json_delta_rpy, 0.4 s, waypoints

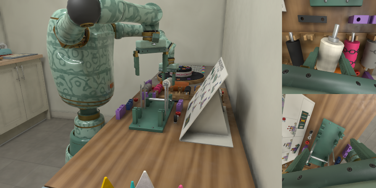R 404 -239 250, 0 0 -100, -84 -54 0, 110. L 450 189 89, 0 0 -100, -95 33 0, 51. Base. Camera 522 -1089 424, -18 94 -30, 98 18 -3

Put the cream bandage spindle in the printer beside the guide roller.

{"right": {"position": {"x": 0.1, "y": -0.3, "z": -0.1}}, "left": {"position": {"x": -13.2, "y": -58.4, "z": 6.1}, "rotation": {"roll": 0.0, "pitch": 0.2, "yaw": -28.9}, "grip": 0.39}}
